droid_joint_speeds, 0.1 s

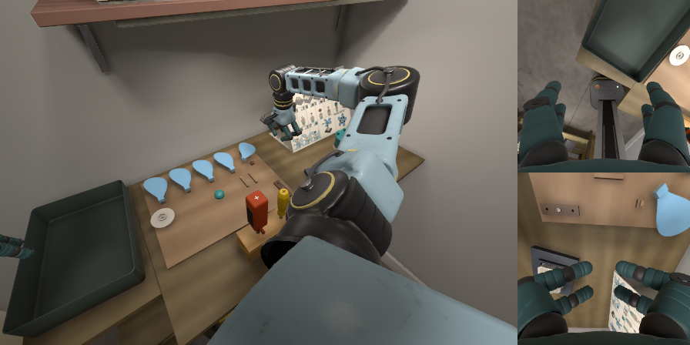R joints 42 104 -58 79 98 -79 3, 307 -671 956, -4 -8 -100, 90 -43 -1, 25, tips 19 -20 109, 19 21 109, -19 21 109, -19 -21 109. L joints 106 18 -92 77 -76 96 -31, 510 46 1079, 0 0 -100, 0 -100 0, 112, tips 19 66 131, 19 -66 131, -19 -66 131, -19 66 131. Torso joints 700. Base. Head -62 45. Camera 91 -74 1402, 33 -62 -71, -88 -47 0

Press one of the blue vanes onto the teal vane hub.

[0.02, -0.79, 0.28, -0.46, -0.62, -0.02, -0.98, 0.80, 0.000, 0.000, 0.000, 0.000, -0.013, -0.007, 0.000, -0.019, -0.005, 0.000, 0.019, -0.005, 0.00, 0.00, 0.00, 0.01, 0.00, 0.00, 0.00, 0.00, 0.000, 0.000, 0.000, 0.000, 0.000, 0.000, 0.000, 0.000, 0.000, 0.000, 0.000, 0.000, 0.000, 0.000, 0.000, 0.00, 0.00, 0.00]
